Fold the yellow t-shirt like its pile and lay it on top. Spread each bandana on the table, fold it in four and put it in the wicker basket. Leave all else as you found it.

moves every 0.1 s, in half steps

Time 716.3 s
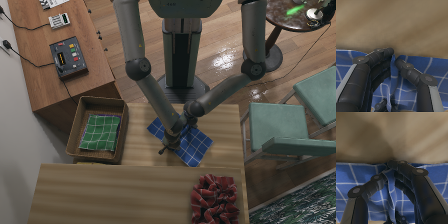C568 R503814328498600501420498560007t500486646i523501647m500510647r477510647e472690373 L525812356498600501579502439004t500516645i523495647m500494647r477496647e587706380

Rm500494499r500498499 Lt500497500i500505500m500506500
Rm500494499 Lt500494498i500503499m500505498r500504498
Lt500489496i500505498m500507497r500506497
Rm500499500 Lt500485494i500506497m500509496r500507497
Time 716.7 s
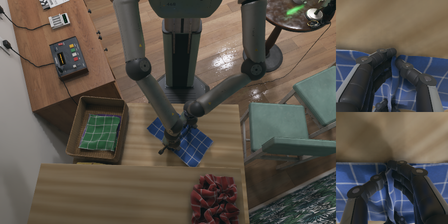C568 R503814328498600501420498560004t500485645i523501646m500507647r477508647e472690373 L525812356498600501579502439002t500515646i523500646m500495648r477499647e587706380

Rt500505498i500498499m500498499r500497499 Lr500507497
Rt500509496i500496498m500496498r500495498
Rt500512495i500495497m500494497r500494497 Li500502499m500509496
Rr500494498
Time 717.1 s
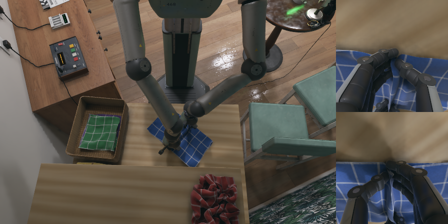C568 R503814328498600501420498560002t500488644i523499645m500507646r477506646e472691373 L525812356498600501579502439002t500514645i523502645m500495648r477501646e587706380

hold
Ri500497499r500496499
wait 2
R498496504500502500500 L500500504
R498492504 L500496504
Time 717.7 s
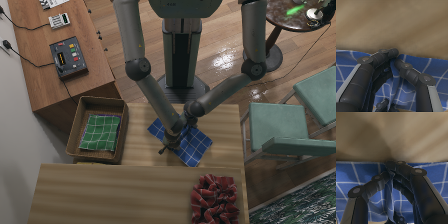C568 R503814328498600501420498561001t500488644i523498645m500507646r477505646e471690373 L525812356498600501579502439001t500513645i523502645m500494648r477501646e587706379

R498486502500502500500 L500490504500502500500t500488495
R498482502498504500500 L500484504r500504498
R498478504 L500480502498502498500
R498476504500502498500 L500476502
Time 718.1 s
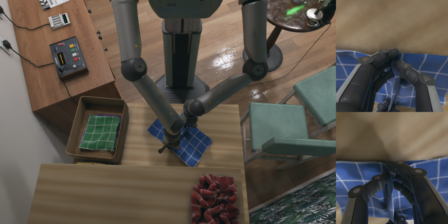C568 R503811328498600501421498562001t500488644i523498645m500508647r477505646e468687371 L525809356499600501579502438000t500512645i523503645m500494648r477503646e588705379

R498472502 L500472502500502500500
R498470502 L500470502
R498466502e482486494 L502468502500500498500
R500462502498500500500 L500464502
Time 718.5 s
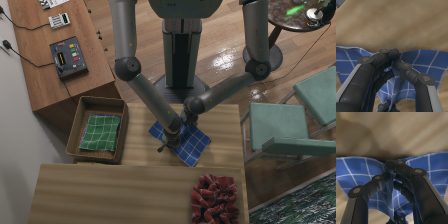C568 R503803328499600501422499562001t500488644i523498645m500508647r477505646e463683369 L525802356499600501578501438000t500512645i523503645m500494648r477503645e590702378

R498460504 L500460502
R498456504500500498500 L500458502498500498500
R498456504 L500456504e502472482
R500456502500502498500 L500456504e500458474
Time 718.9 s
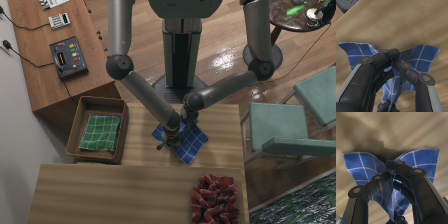C568 R503794328500600500422500563001t500488644i523498645m500508647r477505646e457677366 L525792356500600499578500437000t500512645i523503645m500494648r477503645e592698375

R498454502498502498500 L502456500500502498500e498454474
R496454504498502498500 L502454500498504498500e496454476
R496454504498504498500 L500454502498504498500e496454476
R498452504 L500452502500504498500e494450476
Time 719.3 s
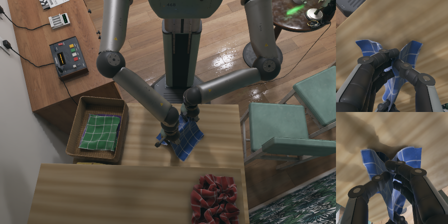C568 R502784328501600498424502564001t500488644i523498645m500508647r477505646e451670365 L525783356501600498576498435000t500512645i523503645m500494648r477503645e592688370

R496454504500504498500 L500452502500504498500e492450478
R496454502500504498500 L502454500498502498500e492448480
R496454502498504498500 L502456500498502498500e492448482
R496456504 L502456500500504498500e490446484
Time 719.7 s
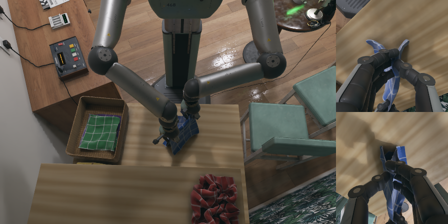C568 R502775328503600497425504566001t500488644i523498645m500508647r477505646e446664365 L526774355502600497575496434000t500512645i523503645m500494648r477503645e591676365

R494456504498502498500 L500456500500504498500e490448486
R494456502498504498500 L500456498498504498500e486444486
R494460502498510498500 L500458498496508496500e484442488
R494460504498514498500 L500460498496512496500e482440490
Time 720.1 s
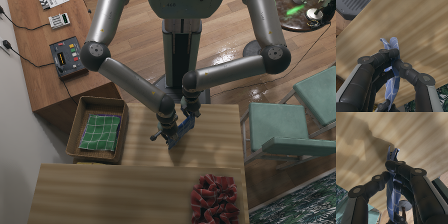C568 R500765328504600495429506570001t500488644i523498645m500508647r477505646e441659365 L525763355504600495571493430000t500512645i523503645m500494648r477503645e589663362

R492458504496514496500 L500460496496514496500e486444494
R490460504496514496500 L500460494496514496500e484444494
R490460502494514496500 L496460492496514498500e488452498
R486464504496514498500 L496462492496514498500e490466500
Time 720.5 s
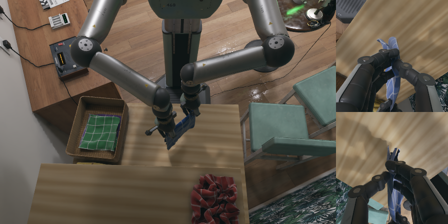C568 R498756328506599491437511577001t500489644i523497645m500508647r477504646e434655367 L525755353506599491563489423000t500512645i523503645m500494648r477503645e586651361

R488460500496516498500 L496460488496516496500e490458500
R488462502496516496500 L496464488496516496500e482450502
R486462504496514496500 L496462486496514496500e484454504
R482464504496514498500 L494462486496514498500
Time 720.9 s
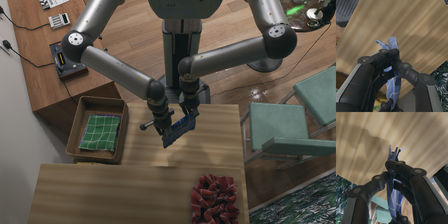C568 R495748328507599487447515584001t500489644i523497645m500508647r477504645e428651369 L524747349507599487553485416000t500512645i523503645m500494648r477504645e583641362

R482464502496514498500 L494464484496514498500
R484466502496514498500 L496466482496514496500
R484470502496514498500 L496468484496514496500
R486470502496512498500 L494472486496512498500
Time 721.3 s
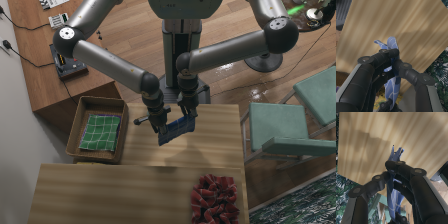C568 R491741328507598483457518588001t500489644i523497645m500508647r477504645e423648371 L522740345508598483543482412000t500512645i523503645m500494648r477504645e581636363

R486474502498510498500 L496474486496510498500
R488478502498510498500 L496476486496510498500
R488480502498510498500 L496480488498508498500
R490482502498508498500 L498482490498508498500
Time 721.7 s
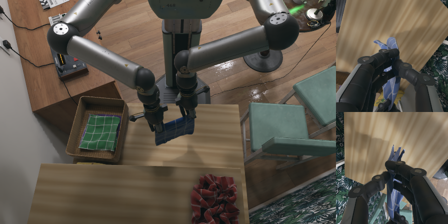C568 R488737328507598481464520591001t500489644i523497645m500508647r477504645e419646373 L521735342508598481537479409000t500512645i523503645m500494648r477504645e580632363

R490484502498506498500 L498484492498506500500
R492486502498506500500 L498488494498506500500
R494488502498504500500 L500490496498504500500e494486502
R496492502498502500500 L500492496498504500500e492484502
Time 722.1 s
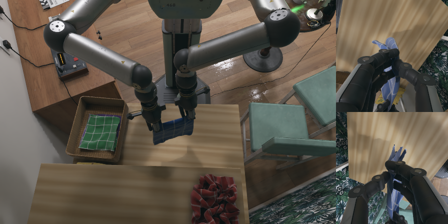C568 R486734327507598479467522592001t500489644i523497645m500508647r477504645e417645374 L520732340507598479533478408000t500512645i523503645m500494648r477504645e580630364

Le494490502
R500498504 L502498502
hold
hold
hold
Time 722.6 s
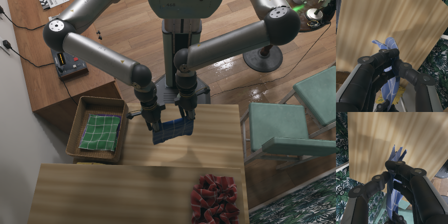C568 R486734328507598479467522592001t500489644i523497645m500508647r477504645e417644374 L520732340507597479532478408000t500512645i523503645m500494648r477504645e579628364

hold
R502498502
L504498504
hold
R502498504
hold
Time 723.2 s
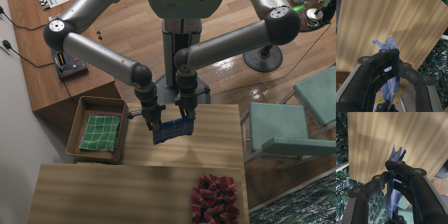C568 R486734328507598479467522592001t500489644i523497645m500508647r477504645e417644374 L520732340507597479532478408000t500512645i523503645m500494648r477504645e580628364

R502498502
hold
hold
hold
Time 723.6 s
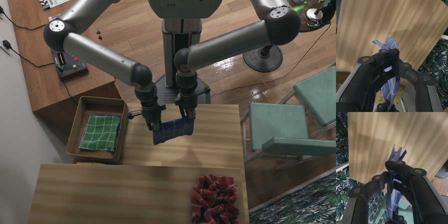C568 R486734328507598479467522592001t500489644i523497645m500508647r477504645e417644374 L520732340507597479532478408000t500512645i523503645m500494648r477504645e580628364

hold
hold
hold
hold
hold
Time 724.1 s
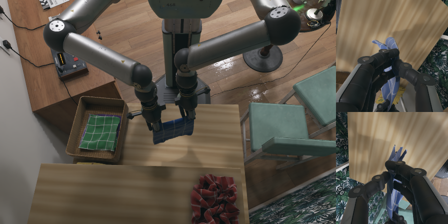C568 R486734328507598479467522592001t500489644i523497645m500508647r477504645e417644374 L520732340507597479532478408000t500512645i523503645m500494648r477504645e580628364

hold
B501499498
B504495488
B509488473
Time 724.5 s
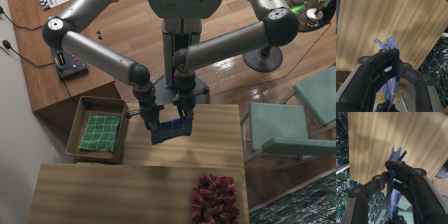C568 R484734328506598479468522592001t500489644i523497645m500508647r477504645e415644375 L518732339506597478531478408000t500512645i523503645m500494648r477504645e577628363

B513482458
B517476446
B520471437
B522469432
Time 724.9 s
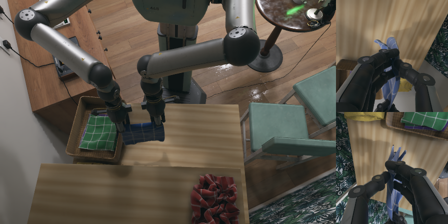C568 R446734328503598478486522597001t500489644i523497645m500508647r477504645e391645386 L482733333503598478513478403000t500512645i523503645m500494648r477504645e549628348

B522469431
B520470434
B518473441
B515479451
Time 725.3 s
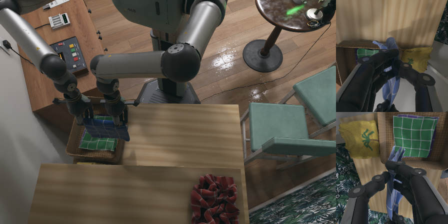C568 R407734337499598478505522597001t500489644i523497645m500508647r477504645e364644405 L444732335499597478494478403000t500512645i523503645m500494648r477504645e512628336

L508498503500500500500 B512484462
B507491478
hold
L511498499
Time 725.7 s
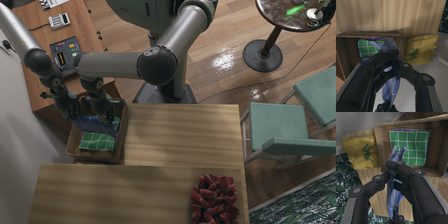C568 R396734341498598478510522597001t500489644i523497645m500508647r477504645e356644413 L433733337498597478489478403000t500512645i523503645m500494648r477504645e497628334

hold
hold
hold
hold
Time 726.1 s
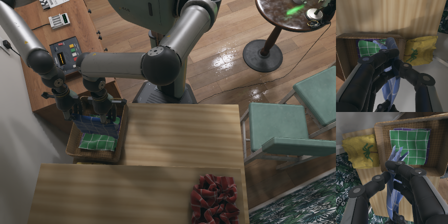C568 R398734341497598478510522597001t500489644i523497645m500508647r477504645e356644413 L434732337498597478489478403000t500512645i523503645m500494648r477504645e497628334

hold
R504498503
hold
hold
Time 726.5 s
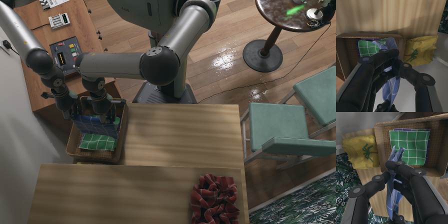C568 R398734341497598478510522597001t500489644i523497645m500508647r477504645e356644413 L434732337498597478489478403000t500512645i523503645m500494648r477504645e497628334

hold
hold
hold
hold
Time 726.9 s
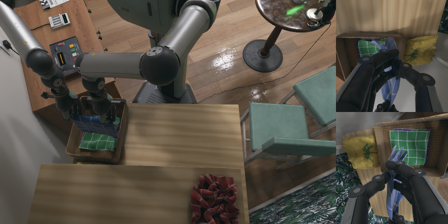C568 R397734341497598478510522597001t500489644i523497645m500508647r477504645e356644413 L434732337498597478489478403000t500512645i523503645m500494648r477504645e497628334

hold
hold
hold
hold
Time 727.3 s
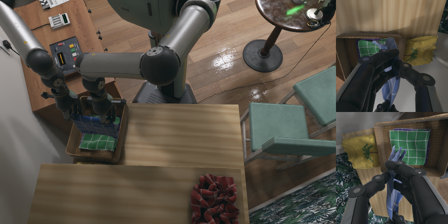C568 R398734341497598478510522597001t500489644i523497645m500508647r477504645e356644413 L434732337498597478489478403000t500512645i523503645m500494648r477504645e497628334

hold
hold
hold
hold
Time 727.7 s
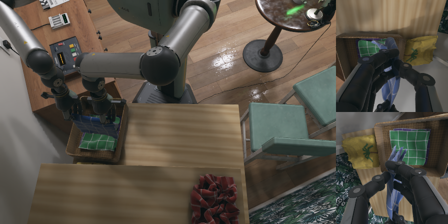C568 R397734341497598478510522597001t500489644i523497645m500508647r477504645e356644413 L434732337498597478489478403000t500512645i523503645m500494648r477504645e497628334

hold
hold
hold
hold
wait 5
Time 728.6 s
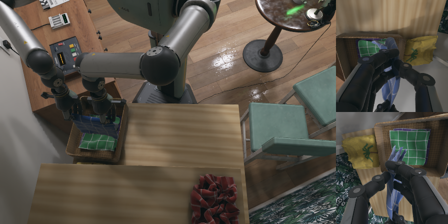C568 R397734341497598478510522597001t500489644i523497645m500508647r477504645e356644413 L434732337498597478489478403000t500512645i523503645m500494648r477504645e497628334

R498498501 L498498501
R493498499 L493498499
R488498499 L488500499
R484500499 L486500498502500499500
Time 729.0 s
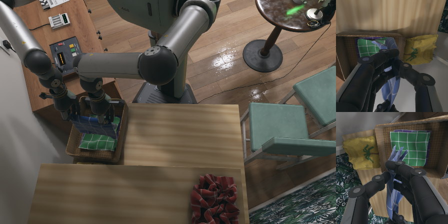C568 R395734341497598478510522597001t500489644i523497645m500508647r477504645e355645414 L431733337498598478489478403000t500512645i523503645m500494648r477504645e496628334

R481500498502502499500 L483500497
R481500498 L481502498
R479502497503500501500 L479502495501500502500
R476504496 L477502494
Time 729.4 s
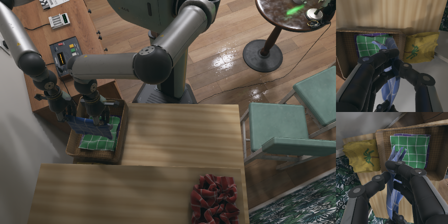C568 R390735340497598480511520597001t500489644i523497645m500508647r477504645e354645415 L426733335498598479489479403000t500512645i523503645m500494648r477504645e493630336

R477506494 L477506494503500501500
R477508494502502499500 L477508494
R477508494 L479510493502502499500
R480510492503502501500 L482510491503502501500
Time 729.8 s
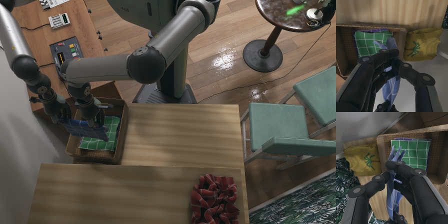C568 R384737338498598481512519597001t500489644i523497645m500508647r477504645e354646415 L421736334498598481488481403000t500512645i523503645m500494648r477504645e488632337

R486512489 L488512488503500501500
R494514487503500501500 L494516487503500501500
R498520487504500500500 L498520487503500501500
R498524487 L500524487503500501500
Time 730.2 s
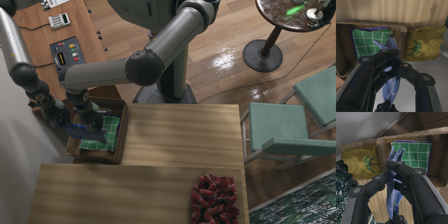C568 R382741336498599484512516598001t500489644i523497645m500508647r477504645e356648412 L419739331498599483488483402000t500512645i523503645m500494648r477504645e487636338

R500530487502500499500 L500530487504500500500
R500532487503500501500 L502534486
R500534487504500500500 L502534486503500501500
R501534484 L502534486504500500500
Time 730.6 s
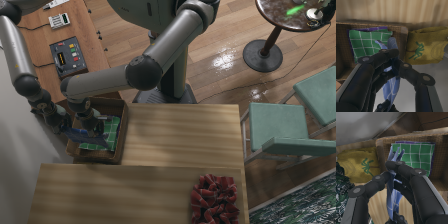C568 R382749332498599487512513598001t500489644i523497645m500508647r477504645e359652408 L418748327498599487488487402000t500512645i523503645m500494648r477504645e486641337

R503534483502500499500 L503534483
R500532482503500501500 L503534483
R499532480 L500532482500500500500
R499532480 L500532482502500499500
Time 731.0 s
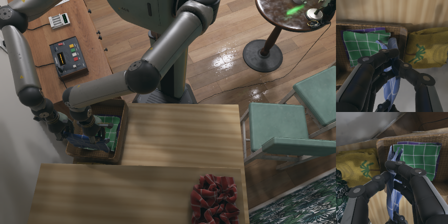C568 R382757328498599489512512599001t500489644i523497645m500508647r477504645e364656403 L418755324499599488488488401000t500512645i523503645m500494648r477504645e484647337

R500530482500500500500 L500532482503500501500
R500528487 L501530484
R502526495 L504526494
R503522505 L505522506498500501500
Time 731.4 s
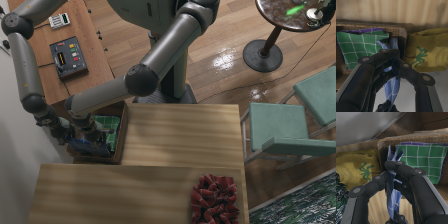C568 R381764325498599489512511599001t500489644i523497645m500508647r477504645e367660400 L417763320499599489488489401000t500512645i523503645m500494648r477504645e482653338

R504518522496502500500 L505518520494500501500e491508504
R506516535494502501500e474506529 L505516533494500501500
R504514540494500501500 L506514539494500501500
R506514539494500501500 L507516541494500501500
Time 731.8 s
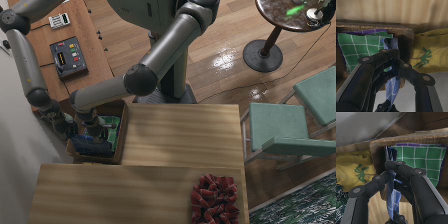C568 R382768331498599485512515598001t500489644i523497645m500508647r477504645e362662405 L418766326498599485488485402000t500512645i523503645m500494648r477504645e482654339

R507518537496500500500 L508518538
R507520532496500500500 L508518534496500502500
R508520534 L509518531496500502500
R506518535496500502500 L507520532496500500500
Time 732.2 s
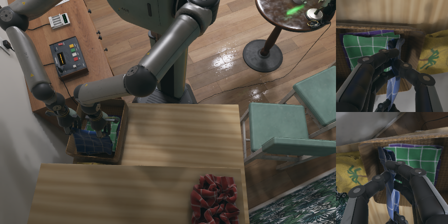C568 R383773339497598482512518598001t500489644i523497645m500508647r477504645e358665411 L419771334497598482488482402000t500512645i523503645m500494648r477504645e481656339

R505518533496500500500 L507520532496500500500
R505520533496500500500 L505520533496500502500
R506520530 L506520530496500502500e502532504
R507520528498500501500 L507520528e500536504
